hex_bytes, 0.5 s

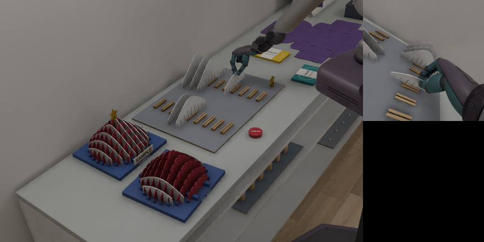R 169 905 1632, -22 98 -1, -77 -16 62, 0, tips 15 39 124, 24 53 125, 6 54 125, -10 40 62, -21 40 56. Base. Camera 997, -4 57 82, 100 7 0

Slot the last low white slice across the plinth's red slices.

8127FA7F680080C802FFF800800800800800800800800800800800800800800800800800800
